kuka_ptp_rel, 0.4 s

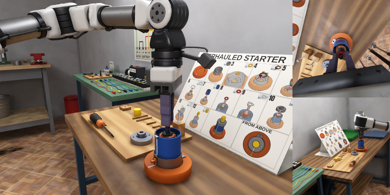R joints -12 104 91 105 76 85 -24, 607 -321 133, 0 0 -100, -93 -37 0, 23. Torso joints 607. Camera 241 -568 298, 74 63 -25, 64 -77 -2

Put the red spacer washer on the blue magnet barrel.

PTP_REL {A1 0.07, A2 -0.63, A3 0.93, A4 0.28, A5 0.86, A6 -0.77, A7 -0.19}
GRIP(19.1)
